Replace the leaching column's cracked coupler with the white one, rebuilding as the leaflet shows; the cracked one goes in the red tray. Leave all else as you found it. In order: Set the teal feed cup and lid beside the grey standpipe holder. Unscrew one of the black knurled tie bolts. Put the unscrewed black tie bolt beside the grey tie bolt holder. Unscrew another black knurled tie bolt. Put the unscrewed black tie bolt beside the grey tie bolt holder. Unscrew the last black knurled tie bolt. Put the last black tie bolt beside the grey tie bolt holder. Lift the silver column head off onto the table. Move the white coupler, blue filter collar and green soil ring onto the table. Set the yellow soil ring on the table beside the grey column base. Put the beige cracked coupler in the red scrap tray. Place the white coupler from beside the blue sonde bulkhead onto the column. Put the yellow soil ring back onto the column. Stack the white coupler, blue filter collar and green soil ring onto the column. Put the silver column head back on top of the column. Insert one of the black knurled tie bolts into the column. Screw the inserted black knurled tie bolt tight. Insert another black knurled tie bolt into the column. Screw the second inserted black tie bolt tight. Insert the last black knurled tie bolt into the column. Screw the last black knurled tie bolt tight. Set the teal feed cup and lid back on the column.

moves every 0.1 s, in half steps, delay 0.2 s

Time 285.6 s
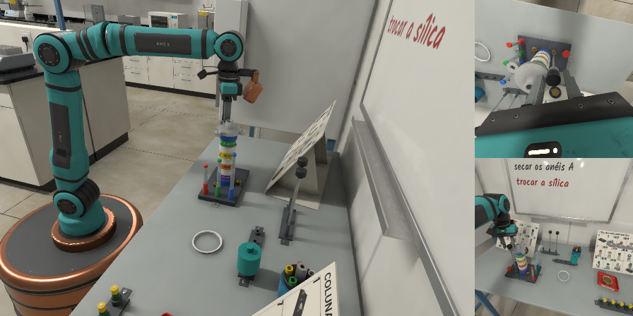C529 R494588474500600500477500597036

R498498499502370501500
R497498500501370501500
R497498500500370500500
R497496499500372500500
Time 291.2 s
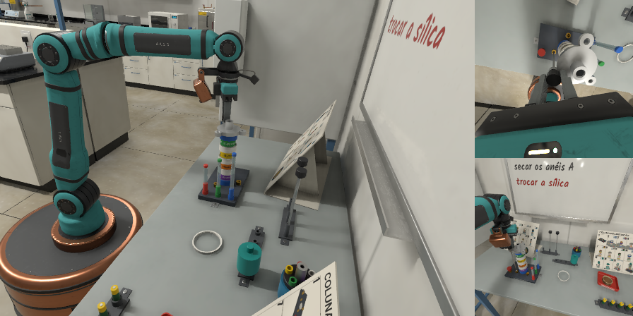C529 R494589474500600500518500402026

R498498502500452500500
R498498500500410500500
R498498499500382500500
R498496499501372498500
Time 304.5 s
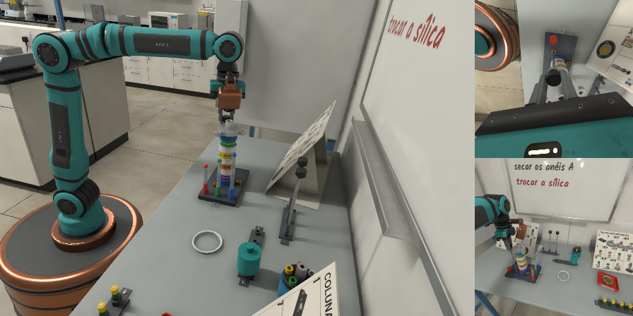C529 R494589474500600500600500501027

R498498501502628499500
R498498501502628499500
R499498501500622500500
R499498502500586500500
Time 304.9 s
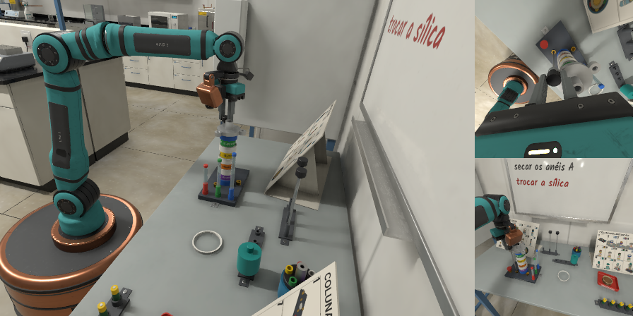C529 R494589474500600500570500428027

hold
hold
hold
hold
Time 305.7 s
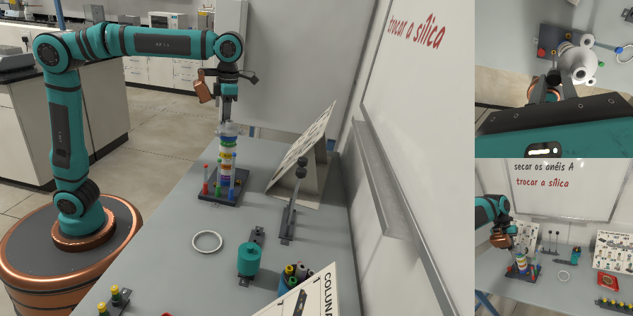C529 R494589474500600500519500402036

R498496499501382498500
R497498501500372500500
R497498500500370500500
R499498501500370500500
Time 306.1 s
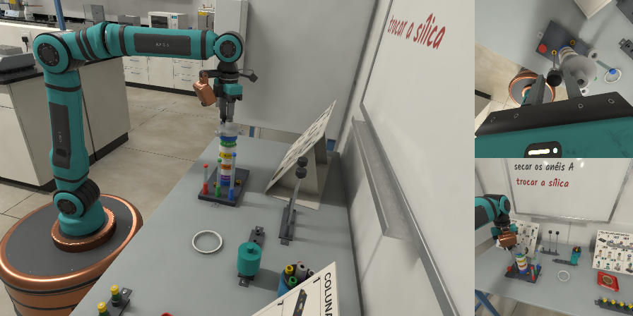C529 R494589474500600500559500419037

R497498499499370498500
R497498499499370498500
R498498500500370498500
R498498500500372500500
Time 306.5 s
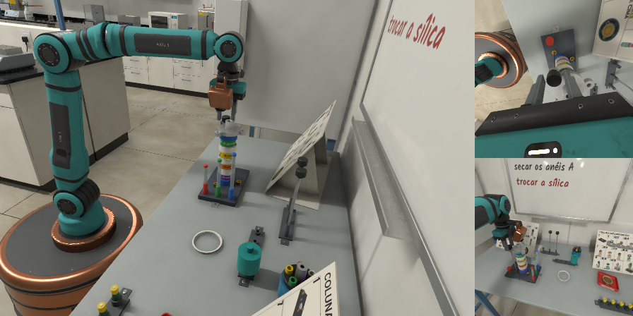C529 R494589474500600500599500487037

R498498499500372500500
R497498501500372500500
R497496500500370500500
R498496501500370500500
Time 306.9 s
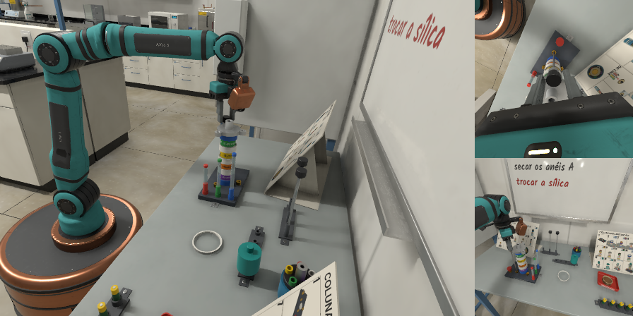C529 R494589474500600500578500563037

R497498499502370499500
R498498499502370499500
R498498498500372500500
R498496500500372500500
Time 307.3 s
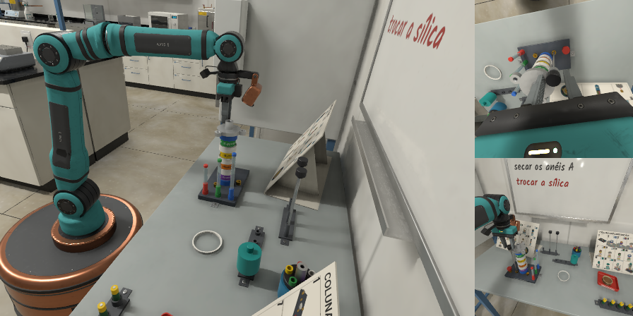C529 R494589474500600500508500600037

R497498501500372500500
R497498501501370498500
R497498500501370499500
R499498498500370500500
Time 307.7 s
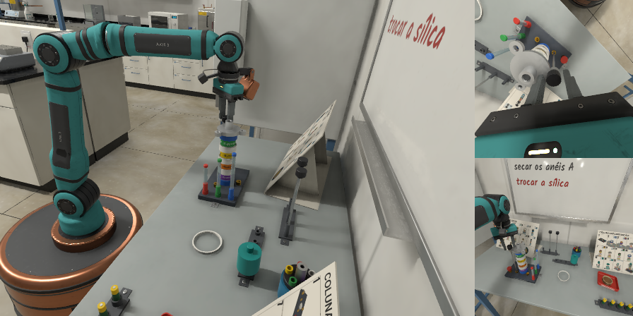C529 R494589474500600500434500575037

R500498500500370500500
R498498500500370500500
R498496500500372500500
R498496500500372500500
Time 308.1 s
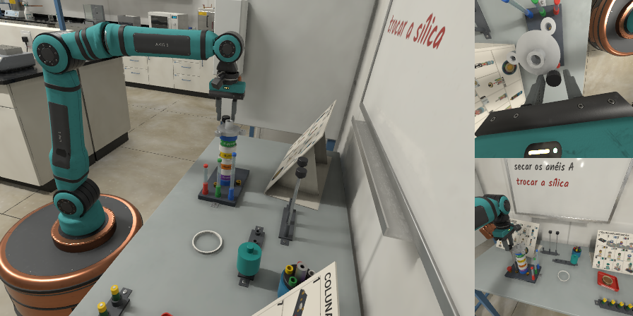C529 R494589474500600500400500503037

R498498499499370502500
R497498501499378502500
R497498500500416500500
R498498501500458500500
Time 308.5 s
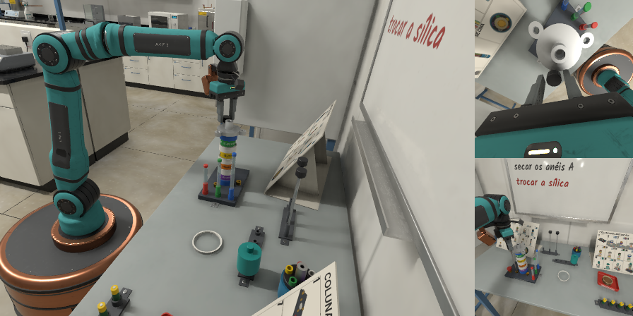C529 R494589474500600500428500430037

hold
R498498501
hold
hold
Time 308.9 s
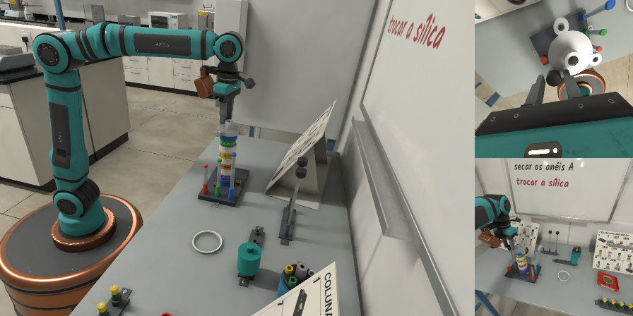C529 R494589474500600500460500409037

hold
R498498501500502500482
R498498501500510500500
R497498499500546500500
R498498501500586500500
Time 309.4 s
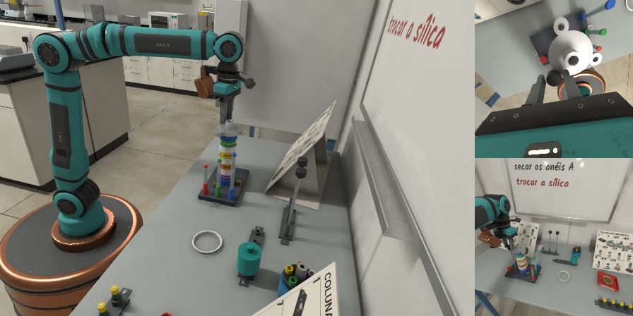C529 R494589474500600500459500409027

R498498501500616500500
R498498501500624500500
R497498500500626500490
R497498501500626500500
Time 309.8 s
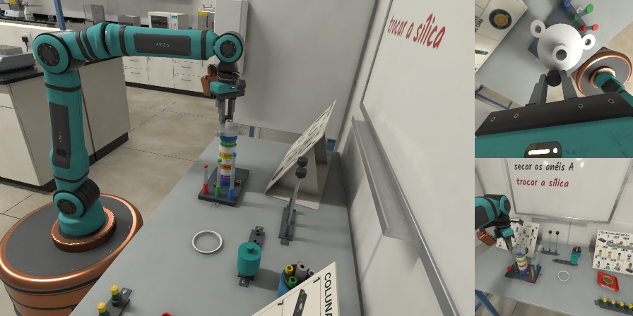C529 R494589474500600500419500442026

R498498499500626500500
R498498500500626500500
R498498500500626500500
R498498501500628500500
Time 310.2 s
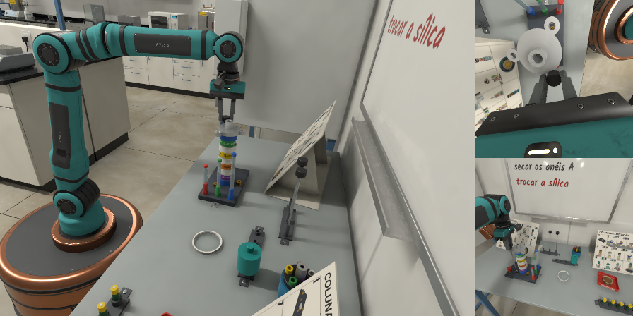C529 R494589474500600500401500517026

R498498501500626500500
R497498500500626500500
R497498500500626500500
R497498501500626500500
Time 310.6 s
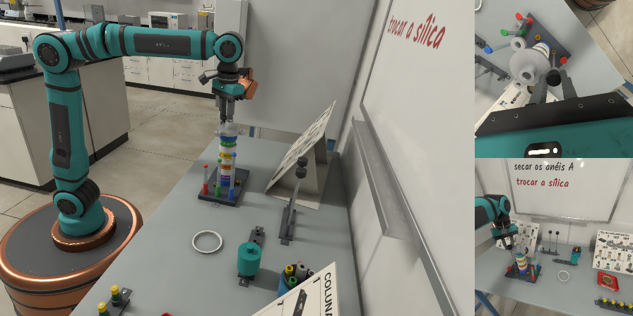C529 R494589474500600500442500582026

R497498501500626500500
R498498502500626500500
R498498500500626500500
R498498501500626500500
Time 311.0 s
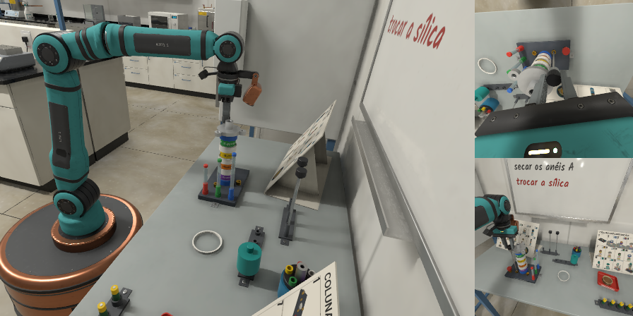C529 R494589474500600500517500598026

R498498501500626500500
R498498501500628500500
R497498500500628500500
R497498501500626500500
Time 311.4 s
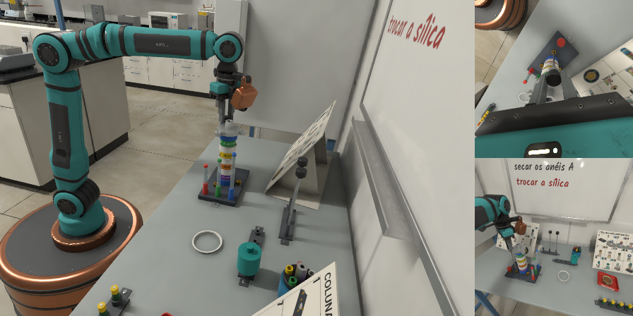C529 R494589474500600500582500557026

R497498501500626500500
R498498502500622500500
R498498502500604500500
R498498501500584500500
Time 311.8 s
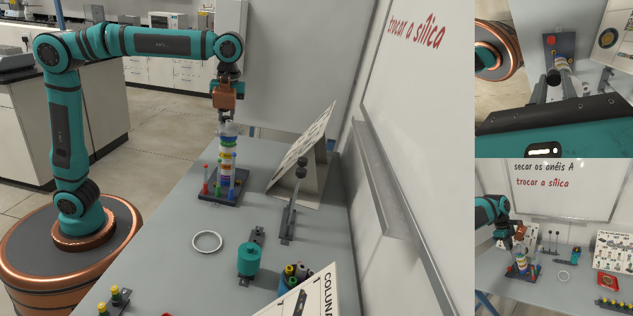C529 R494589474500600500598500482026

R498498501500570500500
R497498499502566499500
R497498500502566499500
R497498500500566500500
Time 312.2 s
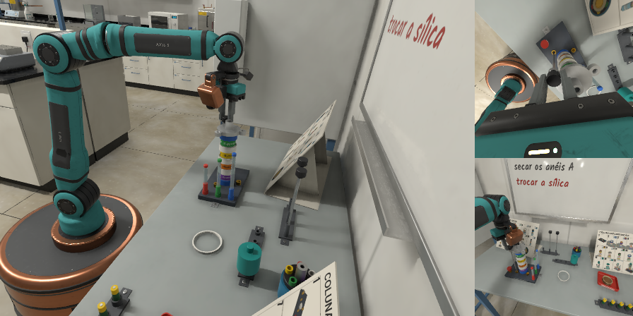C529 R494589474500600500576500435026

R497498500500568500500
R497498500500564500500
R497498501500544500500
R497498501500522500500
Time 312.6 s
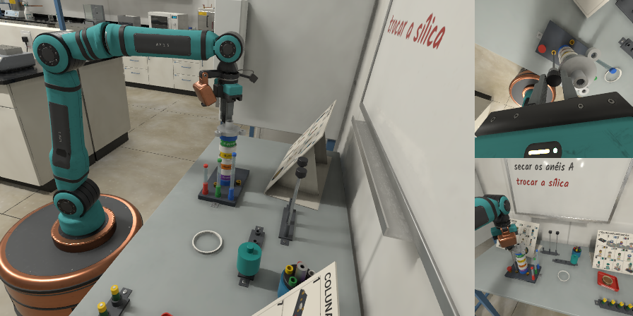C529 R494589474500600500545500411027

hold
hold
hold
R497498501500502500511
hold
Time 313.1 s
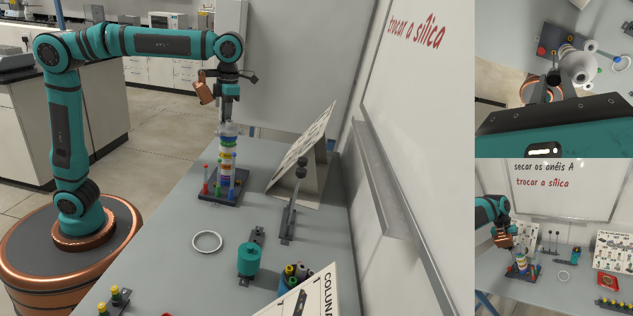C529 R494589474500600500532500405026

hold
hold
R498482499
R498454499
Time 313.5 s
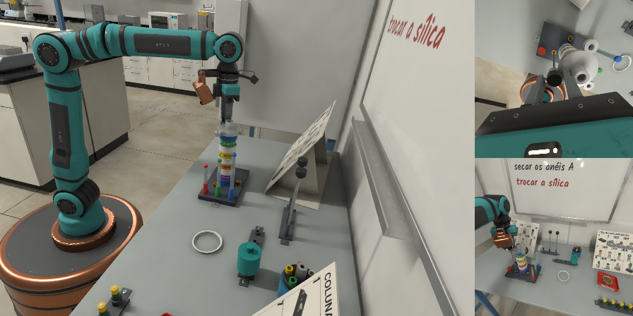C529 R494589474500600500532500405037

R505426491500494500500
R518414478499482497500
R534428461497458497503
R549458444493432495500
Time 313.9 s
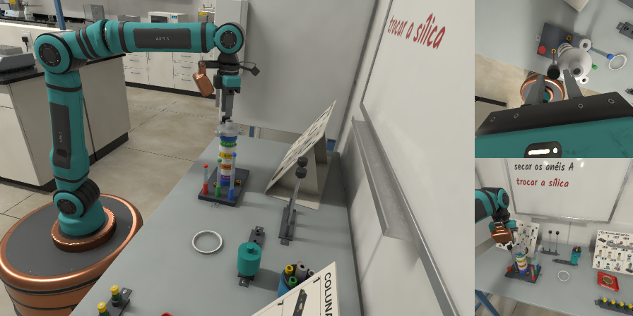C529 R495581473500600500533500406037

R560488431490410493500
R568508422488400493500
R572516419489398491503
R573520417489398491500
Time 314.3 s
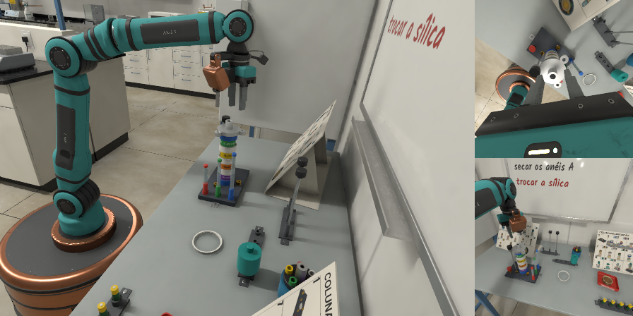C529 R504574463504600497569495428040

R575520417487398491500
R573518416483398492500
R574518417482400492503
R573518415477400494500
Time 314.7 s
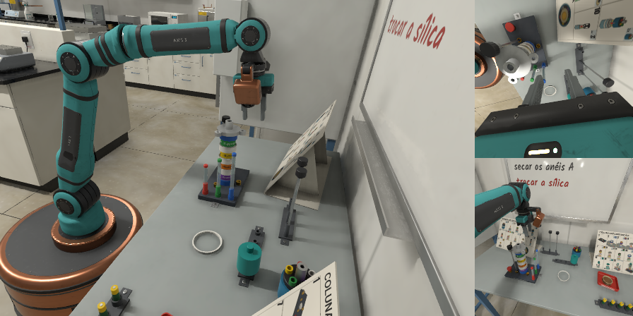C529 R517578448511599495598488484043

R574518417476400496500
R575518417474400496500
R573518418474400496503
R572518418474402496500
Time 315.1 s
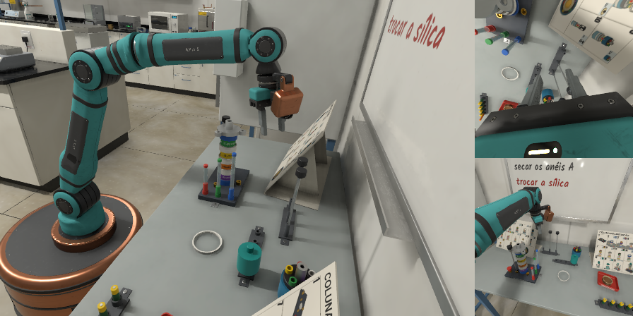C529 R531581433518598492588488545046

R564514426477412496500
R553512442482430497500
R533506463486454497500
R514502484
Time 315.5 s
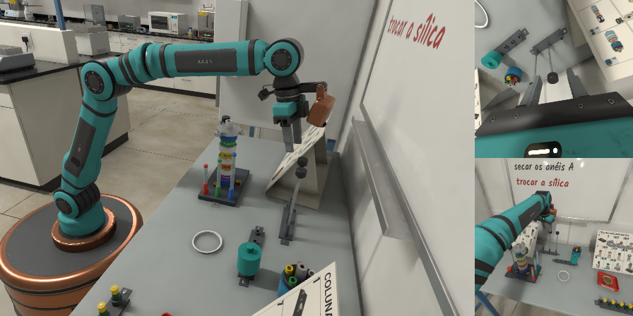C529 R544585419525596490548497588049

R505498496497492499500
hold
hold
hold
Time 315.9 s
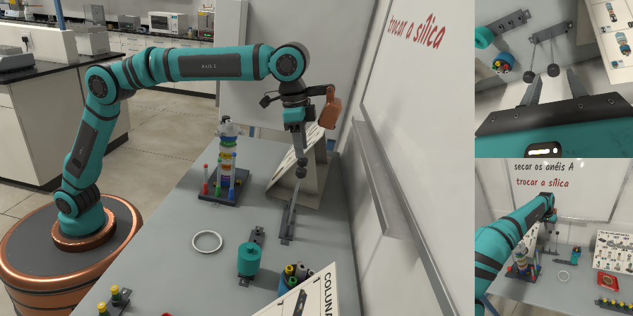C529 R547585416527596490534500594049

R501514502
R503530501
R506542500
R506538500
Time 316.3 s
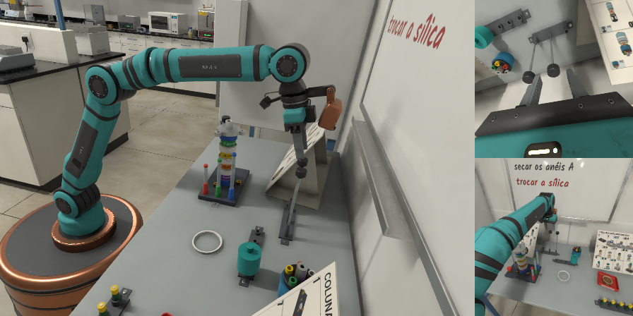C529 R547587416527596490534500594049

R503524501
hold
hold
R499498503
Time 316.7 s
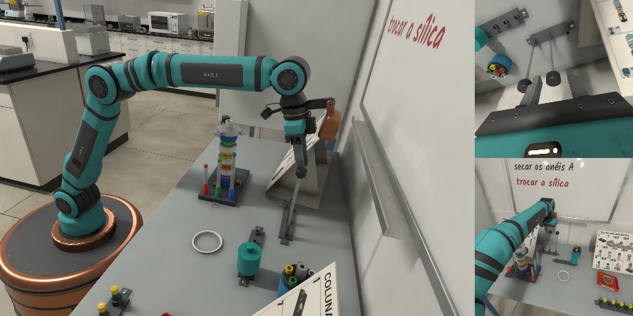C529 R549593415527596490534500594049

hold
hold
hold
R498496501499500498471
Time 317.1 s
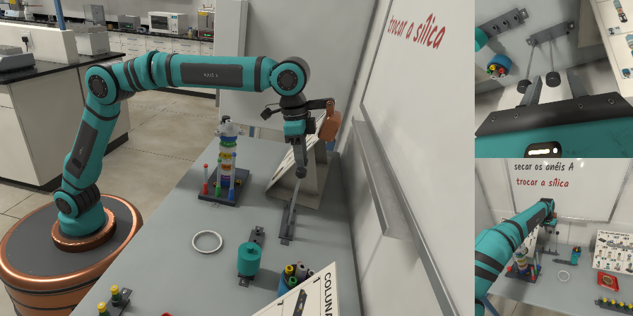C529 R549594415527596490534500594049

hold
hold
R499496503500500500500
R499482503
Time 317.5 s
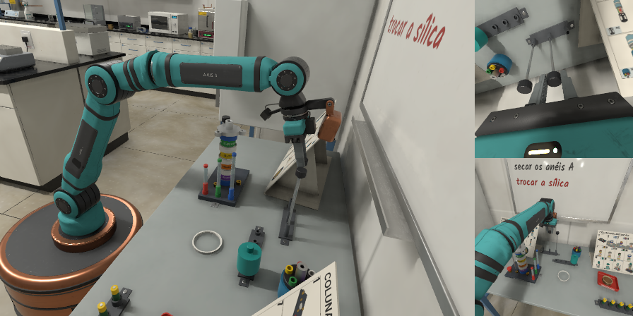C529 R549594415528595490534500594027

R499458503500500500492
R496430501
R496414501
R484408510
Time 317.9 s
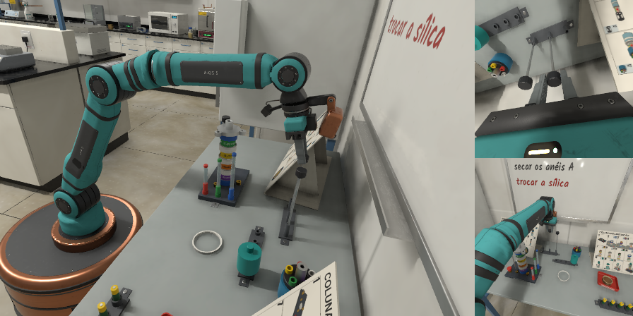C529 R549590415528596490534500594026

R468412522500498500500
R445416537
R426420548499496498500
R416422556499496498500
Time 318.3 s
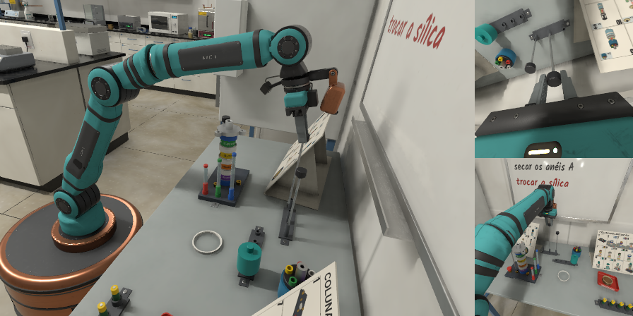C529 R545574417528596490534500594026

R412424558
R412426558500496500500
R414428557500496500500
R411428557500494500500
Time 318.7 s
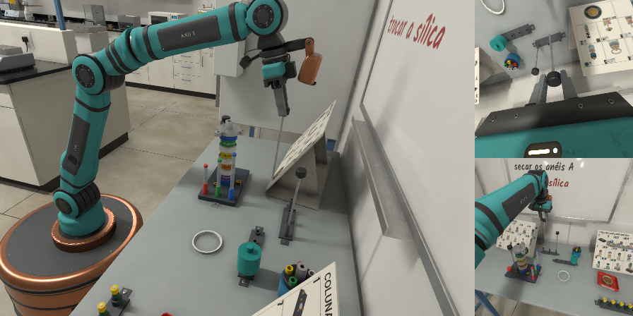C529 R531561427529595490532500595026

R412426558
R411426557500496500500
R413426558500496500500
R412426556499494498500
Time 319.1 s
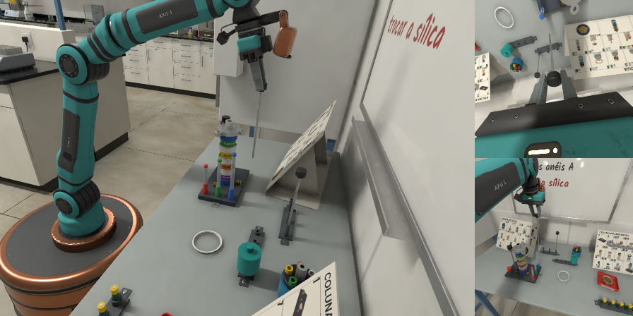C529 R515548437530595491529500596026

R412426557
R412432556499496498500
R412444557500496500500
R430474546500496500500
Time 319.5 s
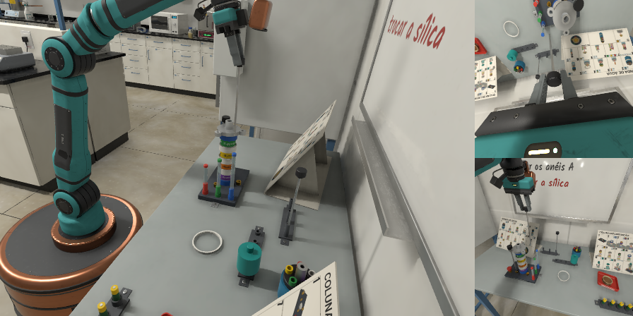C529 R500535447531595491526500596026

R458512528
R484532510
R496526501
hold
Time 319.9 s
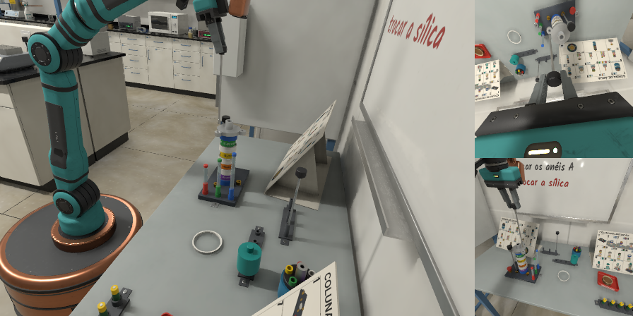C529 R489533454531595492524500597026

hold
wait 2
R498500500
R499504502
R497506503
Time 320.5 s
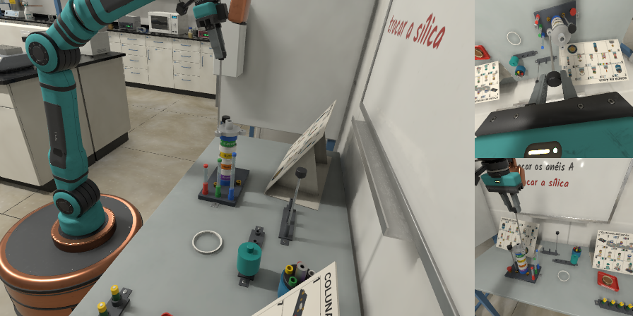C529 R489535454531595492524500597026

R497508503
R497508503
R499508502
R498508500
